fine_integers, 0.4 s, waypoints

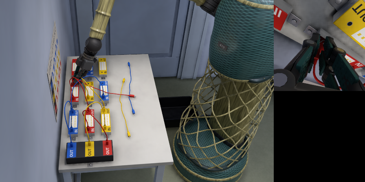R 816 -441 53, 45 -6 -89, 12 99 -1, 11. Camera 1385 810 1219, -46 -58 -68, -81 59 4
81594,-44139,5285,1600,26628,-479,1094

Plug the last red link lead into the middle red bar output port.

81390,-44161,2789,1625,26927,-404,0
